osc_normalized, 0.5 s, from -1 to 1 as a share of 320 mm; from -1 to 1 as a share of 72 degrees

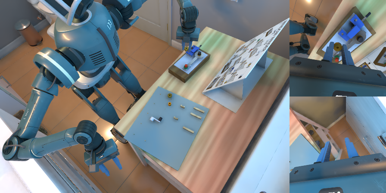R 434 -380 160, 41 -19 -89, -49 -87 -4, 41. L 358 335 117, 0 0 -100, 95 31 0, 23. Base. Camera 676 -365 894, -37 36 -86, 82 57 -12

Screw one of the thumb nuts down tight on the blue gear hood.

[0.000, 0.000, 0.000, 0.000, 0.000, 0.000, 0.26, 0.005, 0.070, -0.045, 0.008, 0.000, 0.105, 1.00, 0.000, 0.000, 0.000]
